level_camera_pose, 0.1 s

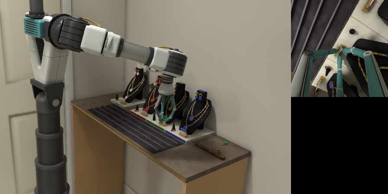R 122 679 1643, -5 100 -3, 80 6 60, 15, tips 0 -14 200, 12 7 200, -12 7 199. Base. Camera 722, 1 32 95, 100 -4 0
R531670661495600497580506560015t500500500i500500500m500500500 B500500500

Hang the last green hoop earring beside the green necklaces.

R531668661495600497580506560015i499500500
